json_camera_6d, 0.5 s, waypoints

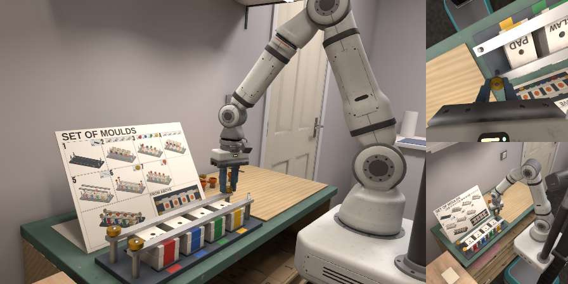R 46 141 973, -6 98 18, -85 5 -52, 27. Base. Camera 1286, 6 -98 -18
{"arm": {"position": [0.046, 0.141, 0.973], "rotation": [0.519, 0.184, -0.835, -0.853, 0.047, -0.520], "gripper": 0.027}, "base": [0.000, 0.000, 0.000]}

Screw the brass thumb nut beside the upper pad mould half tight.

{"arm": {"position": [0.046, 0.141, 0.973], "rotation": [-0.510, 0.123, -0.851, -0.858, -0.143, 0.494], "gripper": 0.022}, "base": [0.000, 0.000, 0.000]}
